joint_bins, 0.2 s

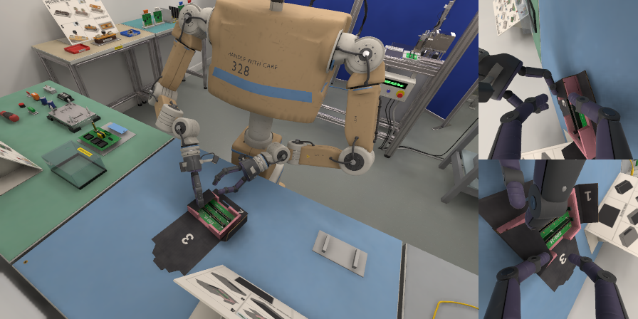R joints 27 19 -47 102 -40 -50 54, 433 -27 60, 51 49 -70, 49 50 71, 30, tips 0 -22 145, 0 24 146. L joints 28 24 -105 105 53 -30 18, 347 -3 56, 75 -58 -33, -17 31 -94, 32, tips 0 25 146, 0 -24 146. Torso joints 582. Base. Camera 794 249 682, -66 -28 -69, -44 90 6

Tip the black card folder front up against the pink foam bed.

128 128 128 128 128 128 128 120 128 128 128 128 128 128 135 134 134 150 114 98 134 65 128 128 128 128 128 128 128 128 128 128
